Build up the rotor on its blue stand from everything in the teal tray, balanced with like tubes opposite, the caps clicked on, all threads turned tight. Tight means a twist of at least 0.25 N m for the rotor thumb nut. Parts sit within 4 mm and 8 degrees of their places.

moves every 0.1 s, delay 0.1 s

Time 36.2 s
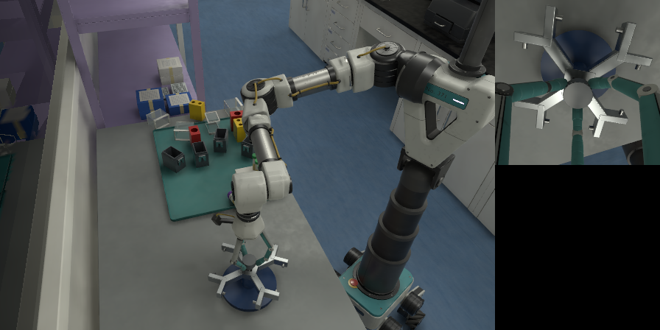C542 R501730404502600499559500581033t500478699i519512699m478512699e509651496

R501499500
R502498499
hold
hold
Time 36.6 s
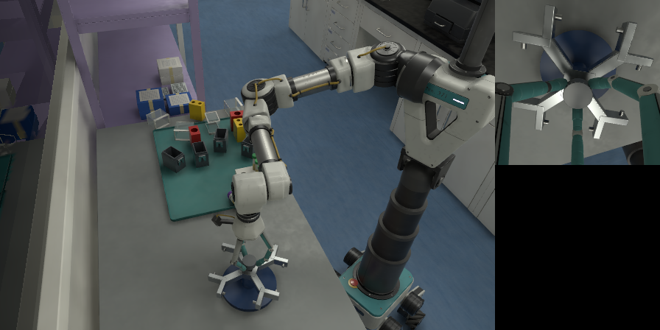C542 R501730404502600499559500581033t500478698i519512699m478513699e509652496

hold
hold
R502499499500503500500
R502499499500522500500t499523493i469482486m532480486
R501499499500543500500t499524492i467481485m534478485
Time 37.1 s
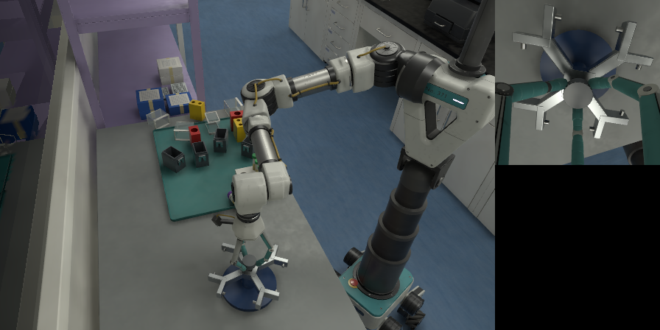C542 R501730404502600499561499580033t500478698i520512699m479513699e509652496

R501499499501560500500t499524492m534477484
R502499499501566500500t499524492i466481484
R501499499501567500500e502507500
R501498498500567500500
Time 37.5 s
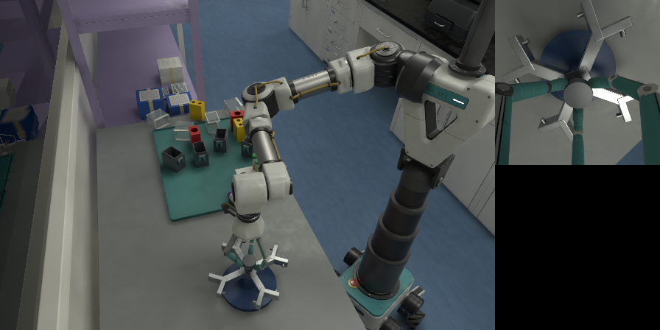C542 R501730404501600500597499524033t500478698i520511699m479513699e510654496

R501498498500568500500
R501498498500568500500
R501498498501568500500i465482484m532477485
R501498498501568500500
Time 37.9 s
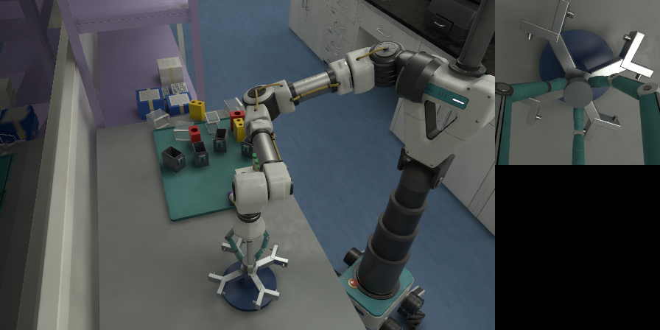C542 R501730404501600499585499447033t500478698i521510699m481513699e511657496

R500498498500568500500i464484484m531476485e503508499
R500498498500568500500
R500498498500567500500
R500498498500568500500
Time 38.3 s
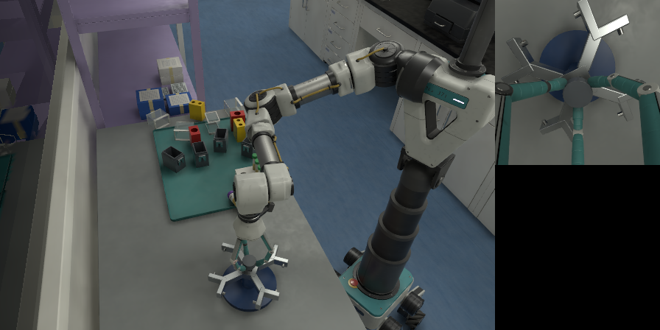C542 R502730404501600500520499402033t500477699i521510699m480512699e512660496

R500498499500568500500
R499498499500568500500e504511499
R499498499500568499500i464486485
R499498499500568499500
